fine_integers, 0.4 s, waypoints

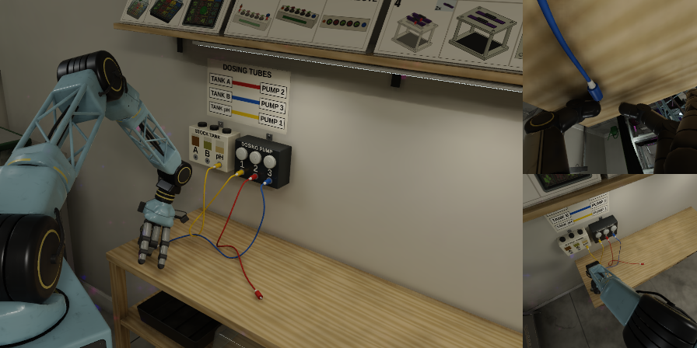R 495 518 832, -44 -4 -90, -25 -96 16, 27, tips 0 -26 158, 30 124 158, 0 24 160, -30 124 157. Base. Camera -17 -726 1632, 57 73 -37, 80 -60 5
49542,51845,83164,29356,-4239,-6689,2722,0,-2631,15760,3034,12350,15776,0,2421,15996,-3034,12412,15745,0,0,0

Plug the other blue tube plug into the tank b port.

50450,51613,83316,29210,-4324,-9049,2769,0,-2549,15800,3034,12449,15669,0,2431,15966,-3034,12383,15769,8,3,2
